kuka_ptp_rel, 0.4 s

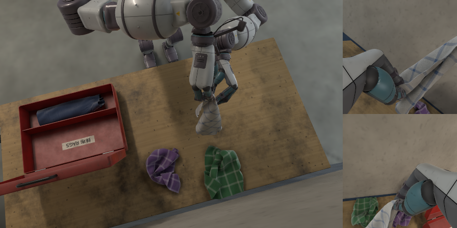R joints 154 18 -88 74 67 -96 92, 907 -10 1257, 26 11 -96, 78 -61 14, 0, tips 23 51 154, 29 66 156, 7 58 153. L joints 88 34 -38 115 24 -67 112, 866 49 1037, 51 -76 -39, -83 -55 -1, 0, tips 22 -47 153, 30 -63 155, 5 -58 153. Torso joints 280. Base. Camera 1165 -187 2020, -29 6 -96, 30 95 -4

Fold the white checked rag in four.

R: PTP_REL {A1 -1.55, A2 2.00, A3 1.03, A4 1.08, A5 0.67, A6 3.32, A7 -4.59}
L: PTP_REL {A1 7.17, A2 4.15, A3 -0.95, A4 -5.68, A5 16.09, A6 -1.82, A7 -14.43}
